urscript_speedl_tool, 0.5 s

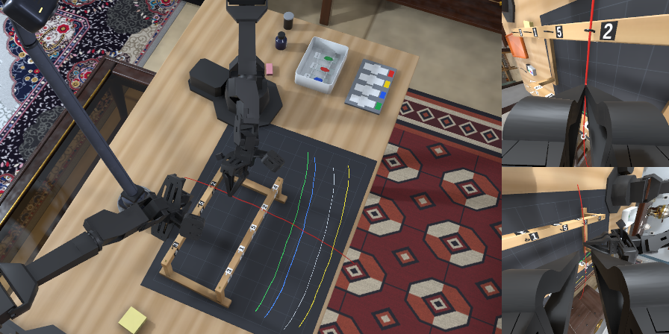R -140 1257 661, 46 69 57, 29 -72 63, 14. L -43 1353 732, -20 78 -60, 37 62 69, 0. Camera 1469, 0 86 51, 100 0 0

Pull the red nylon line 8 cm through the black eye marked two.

speedl(in_tool([0.000, -0.004, -0.023, -0.01, 0.00, -0.01]), a=5) # right
rq_move(203) # right
speedl(in_tool([0.049, 0.001, -0.003, 0.00, -0.02, 0.02]), a=5) # left
rq_move(255) # left
